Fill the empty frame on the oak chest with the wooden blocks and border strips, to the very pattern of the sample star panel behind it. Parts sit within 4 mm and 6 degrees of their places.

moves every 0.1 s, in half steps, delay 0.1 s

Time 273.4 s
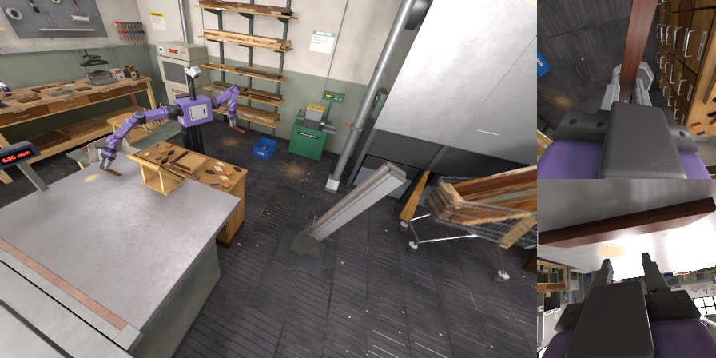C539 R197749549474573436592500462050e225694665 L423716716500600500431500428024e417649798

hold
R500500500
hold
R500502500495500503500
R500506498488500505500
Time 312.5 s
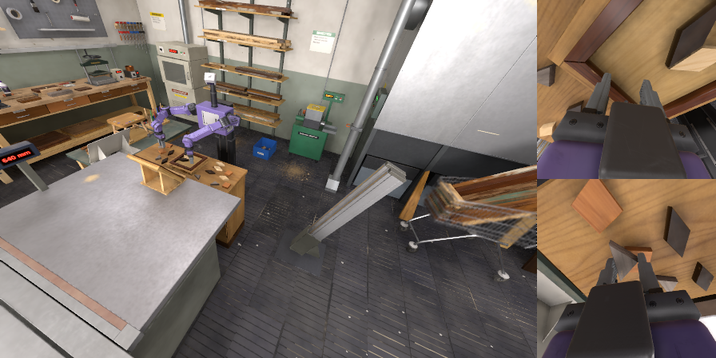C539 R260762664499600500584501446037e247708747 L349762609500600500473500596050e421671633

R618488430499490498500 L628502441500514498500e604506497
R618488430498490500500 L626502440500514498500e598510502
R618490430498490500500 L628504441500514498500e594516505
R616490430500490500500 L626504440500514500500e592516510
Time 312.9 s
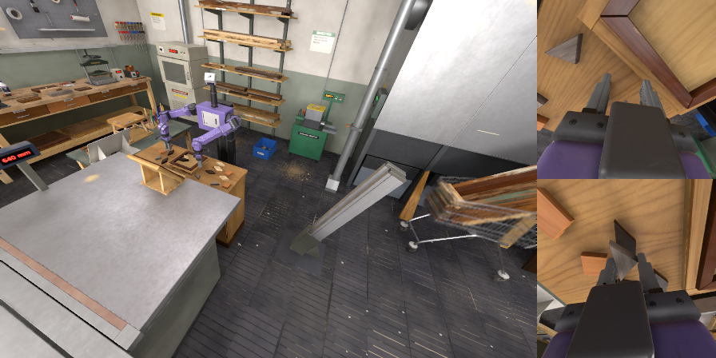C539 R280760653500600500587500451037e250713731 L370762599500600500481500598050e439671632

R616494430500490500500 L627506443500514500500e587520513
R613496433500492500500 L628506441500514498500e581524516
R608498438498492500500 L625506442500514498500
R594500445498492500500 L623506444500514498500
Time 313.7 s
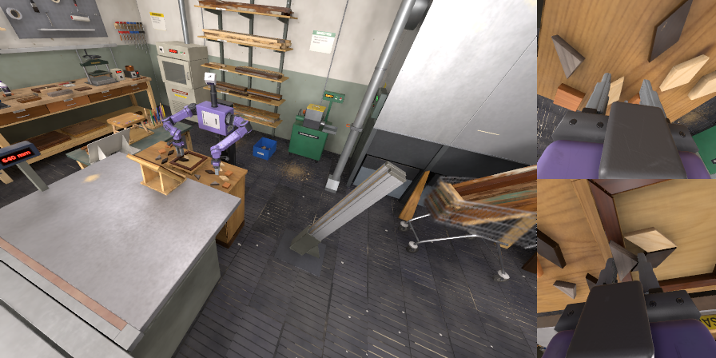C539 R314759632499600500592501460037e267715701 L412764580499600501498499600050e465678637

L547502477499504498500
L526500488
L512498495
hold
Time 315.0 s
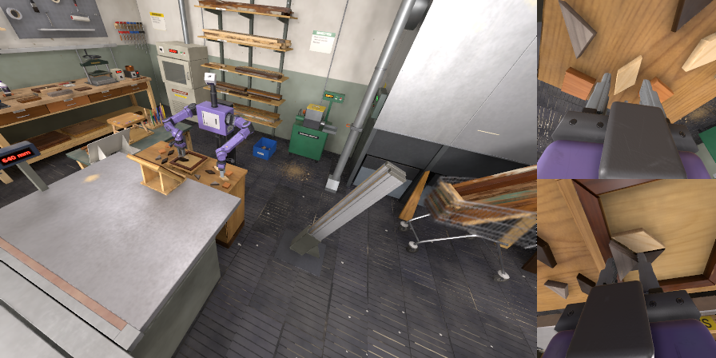C539 R317760630499600500592501461037e270715698 L422764575500600500501500600050e468681639

R498518500 L501532502
R498520500 L501534502
R498520500 L500530500500500502500
R500518500 L500526500
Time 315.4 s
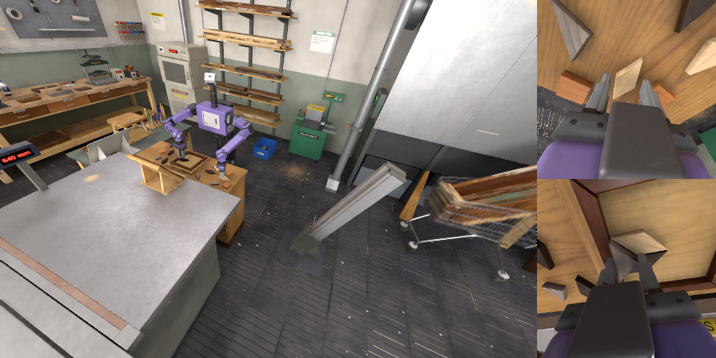C539 R317762630499600500592501461037e270717699 L422769575500600500501500600050e468682638

R500516500 L500520500
R500512500 L500512500
L500506500
hold
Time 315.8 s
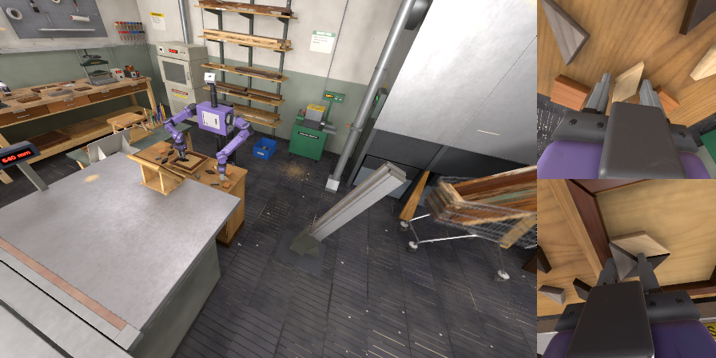C539 R317765630499600500592501461037e270718699 L422772575500600500501500600050e467683638

hold
hold
R500500500500500498510 L500500502500500500477
R500500500500500498506
L500500500
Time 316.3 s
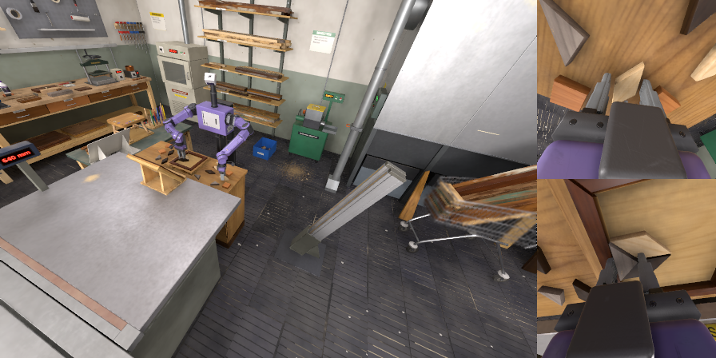C539 R317765630499600500592500461044e270718699 L422773575500600500501500600049e467683637

hold
hold
hold
R500486502 L500484500
R495476503 L496468501
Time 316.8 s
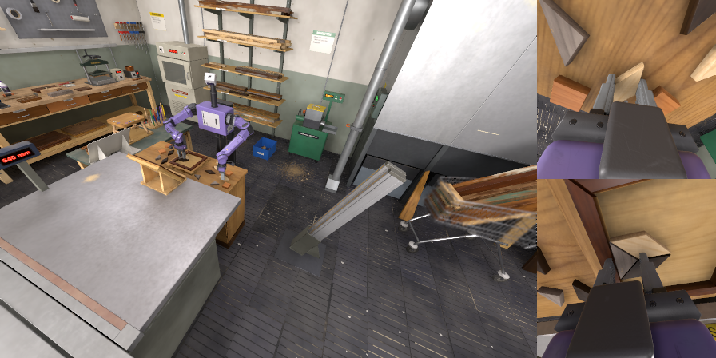C539 R317765630500600500592500461043e270718699 L422773575500600500501500600037e467683637

R467476517500506500500 L479452509500494500500
R434486533500512500500 L456446518500486500500
R402496548500520500500 L422454532500474500500e475468494
R385502556500524500523 L395466540500464498500e454470485
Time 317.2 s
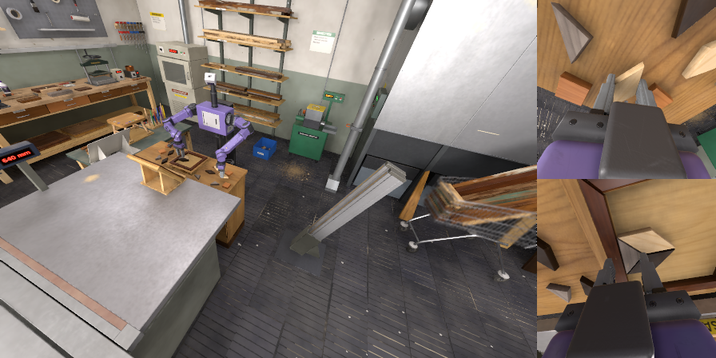C539 R313762632500600500591500458043e267717702 L419767576499600500498500600037e467680638

R377504558500524500500 L381478547500460498500e441470481
R374504560500524500500 L377484548502458500500e431468481
R374504560500526500500 L377486548501456502500e426470482
R376504560502526500500 L376486550500456502500e419470484
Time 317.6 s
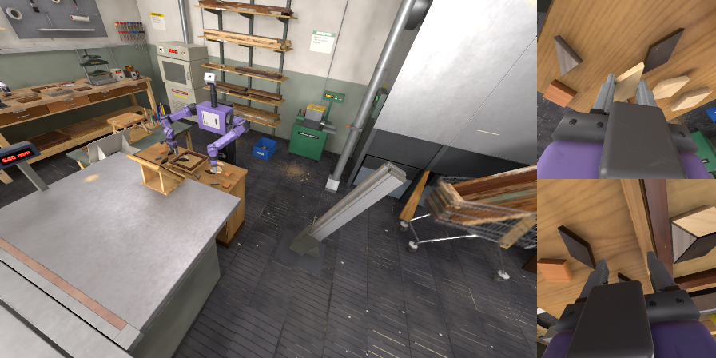C539 R293763641500600499584499446066e256716717 L401762583501600500476500597037e458675635

R380506559502524500500 L376488550500456502500e415474487
R385506556502522500500 L375488549500458500500e407474492
R397506549500520502500 L375492547500456500500e402478496
R414504541500518502500 L375494547500456500500e399484500
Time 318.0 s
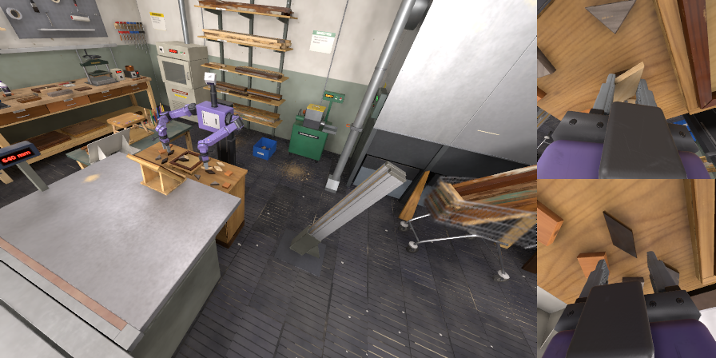C539 R272764651500600500575499434066e250714732 L380760592500600500452500588037e444670633

R435502531500514500500 L376498550500456502500
R453500523500510500500 L376498550500456502500
R474500514 L376500550500458502500
R488500507 L377500548500458502500e394504519
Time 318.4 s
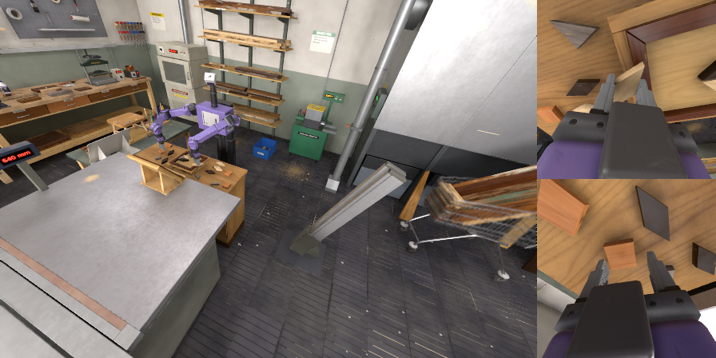C539 R259764657500600499569499428066e248711741 L358759600500600500431500572037e426667633

L381500547500460502500e400512523
L388500545500460502500e405516526
L402500540500466500500
L416502533500470500500
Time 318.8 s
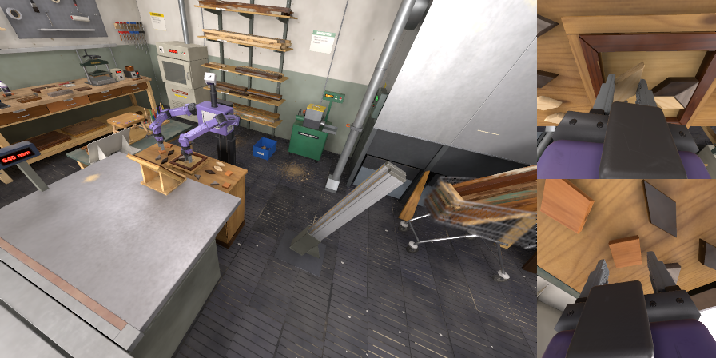C539 R258764658500600499568500427066e248711742 L338759607500600500416500554037e408669637

L436504525500478502500
L454508518500484502500
L475504508
hold
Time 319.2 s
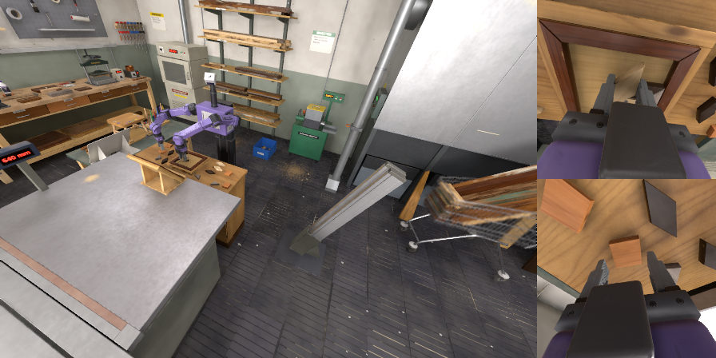C539 R258764658500600499569500427066e248711742 L326760612500600500409500540037e397672641

L498500501
hold
hold
R500510500 L502506500
R500520500502500500500 L502514500
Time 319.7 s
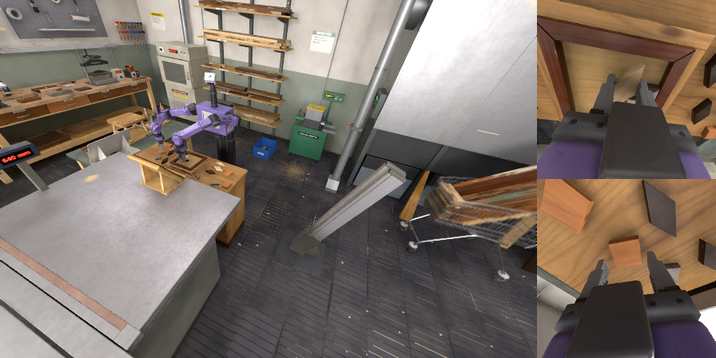C539 R258764658500600499569500427066e248711742 L324760613500600500408500539037e396672642

R500530500 L502520500
R498532500 L502522500
R500530500e504516501 L502522500
R500526500 L500522500
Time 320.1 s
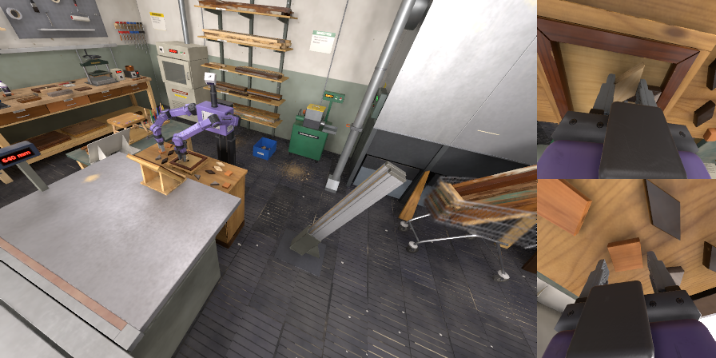C539 R258768658500600500569500427066e249712741 L324763613500600500408500539037e395673642

R500518500 L500520500
R500512500 L500518500
L500514500
L500510500
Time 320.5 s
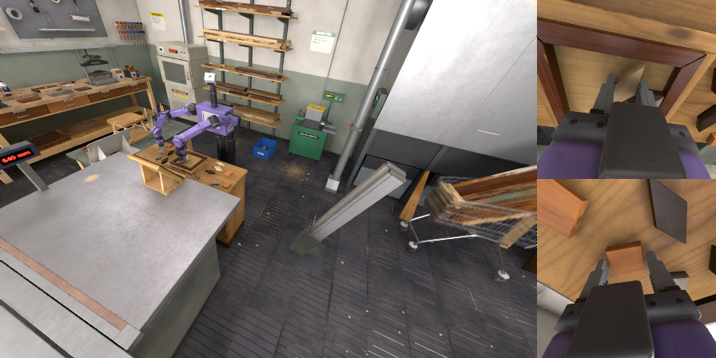C539 R257772658500600500569500427066e249714741 L324767613500600500408500539037e395675642

hold
hold
hold
R500500500500500500478 L502500500502498500510
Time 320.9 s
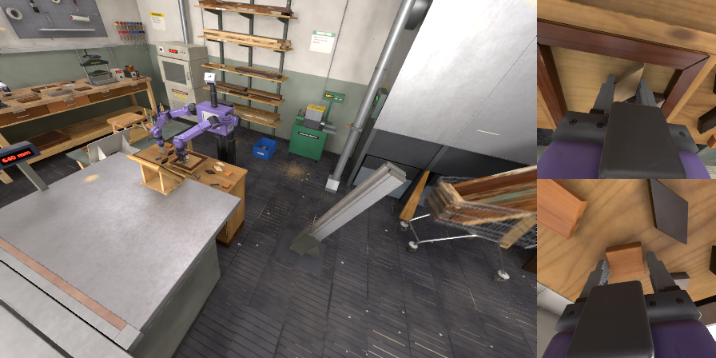C539 R258772658500600500569500427066e249714741 L324768613500600500408500539037e394676642

L502500500502498500506
hold
L500498500500500500500
hold
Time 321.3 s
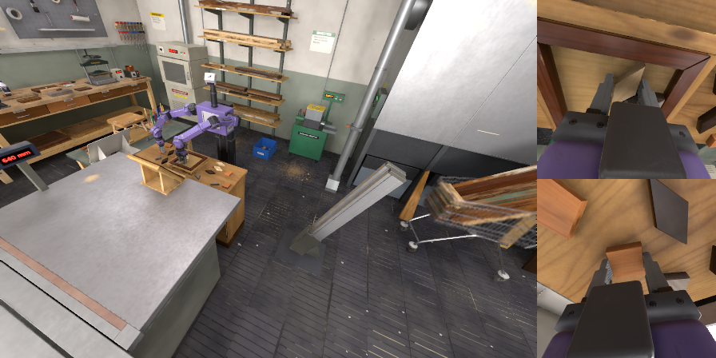C539 R257772658500600500569500427053e249714741 L325768613500600501408500538043e395676641

hold
L500500500
R500496500 L500498500
R500484500 L500486500
R505468497 L504474499500502500500
R523458483500496500500 L529468493500512500500e534476488
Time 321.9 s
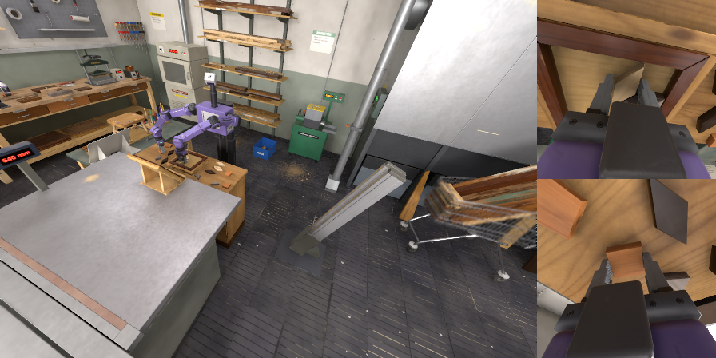C539 R257772658500600500569500427053e249714741 L324767613500600500408500538043e395676642

R548454464500492500500 L558470483500524500500e557470477
R572458442500486500500 L589480473500538500500e584468469
R590466427500482500500 L610490463500546500507e599472467
R598474421500478500500 L621498462500552500500e609482467
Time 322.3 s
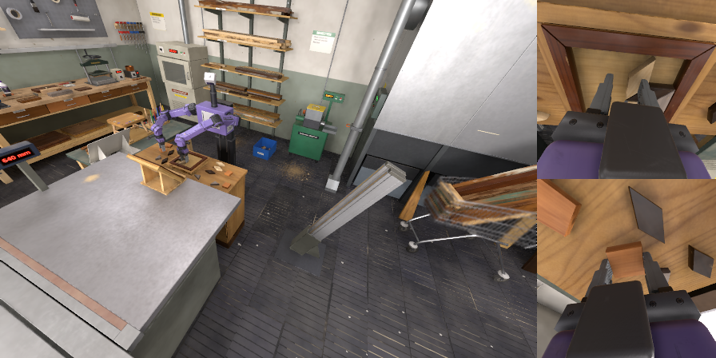C539 R263764653500600500571500430053e250713736 L332762611500600500413500549043e403671639

R601476418500478500500 L625500461500554500500
R601480418498478500500 L625500463500556498500
R603484418498478500500 L625500463500556498500
R602488420498478500500 L626502463500554498500e612508488
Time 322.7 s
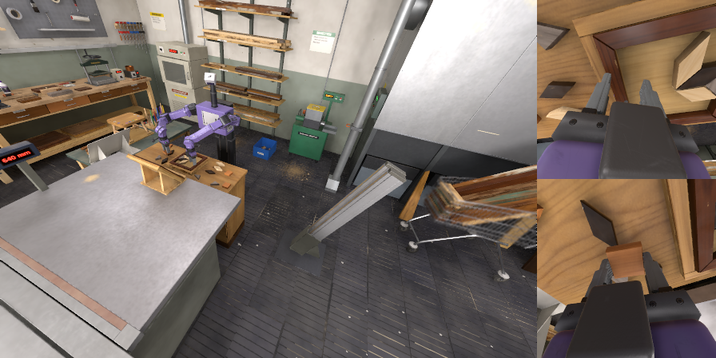C539 R280760639500600501580500439053e255714719 L353762604499600500432500573050e421668634

R600492420500478500500e562502406 L625504463500554500500e613512495
R597496423500478500500 L620506464500552500500e607520500
R592498426498480500500 L611508466500548498500e596522505
R579500437498482500500 L598508471500542498500
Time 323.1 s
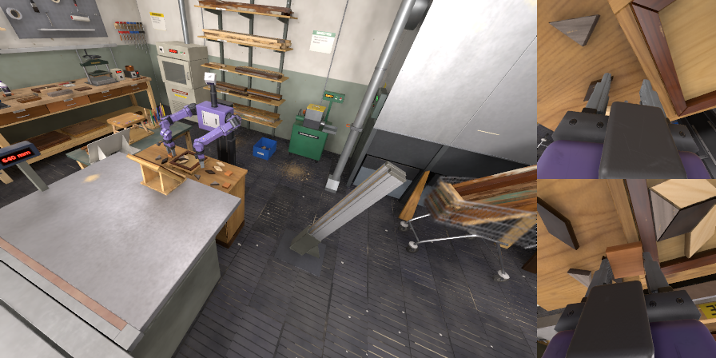C539 R297759626500600501587500450053e265713702 L374762598499600500459500591050e441670633

R565502446498486500500 L582508477500536498500
R549504461498488500500 L562506482500528498500
R536506472 L545504486500520500500
R520504484 L525502492500512500500
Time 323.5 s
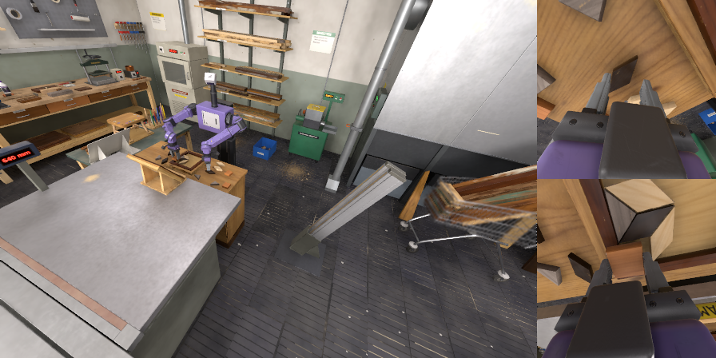C539 R310759616500600500591500459053e275712692 L389764593500600500480500598050e453673634

R508502492500498500500
hold
R500500500 L500500500
hold
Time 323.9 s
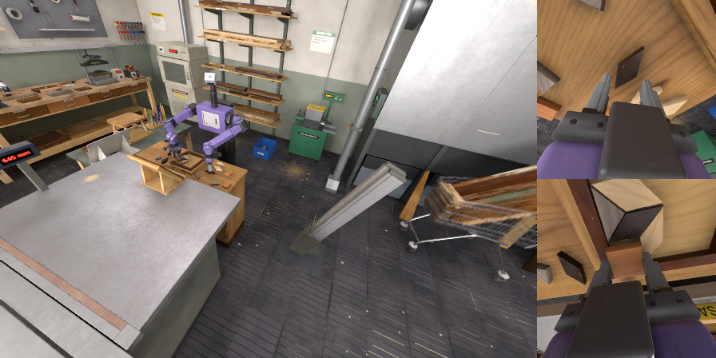C539 R312760614500600500592500461053e278712690 L392764592499600500486500599050e455674635

hold
R500506500 L501510502
R500512500500498500500 L500520502
R500516500 L499530504
